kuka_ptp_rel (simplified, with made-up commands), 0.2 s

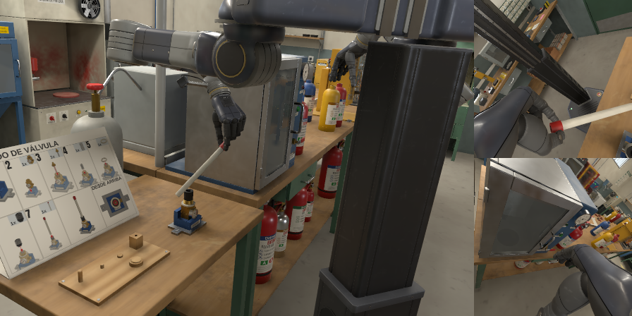R joints 62 78 -51 102 64 -98 25, 499 -320 454, 0 0 -100, 100 0 0, 96, tips 15 -12 123, 21 106 124, 4 106 125, -13 107 122, -28 104 102. L joints 34 90 -101 86 124 -96 -122, 376 132 281, 1 -7 -100, 99 15 0, 8, tips 17 -28 124, 16 -56 125, 7 -45 63, -10 -43 56, -22 -42 51. Torso joints 803. Base. Camera -598 495 596, 88 -36 -32, -36 -93 8

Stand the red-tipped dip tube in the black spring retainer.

R: PTP_REL {A1 -0.24, A2 0.79, A3 0.58, A4 -0.58, A5 0.58, A6 -0.43, A7 -0.07}
L: PTP_REL {A1 15.83, A2 -1.62, A3 6.63, A4 3.17, A5 5.00, A6 3.83, A7 -6.92}
L: GRIP(0.0)
SET_torso({t1 -5.7})
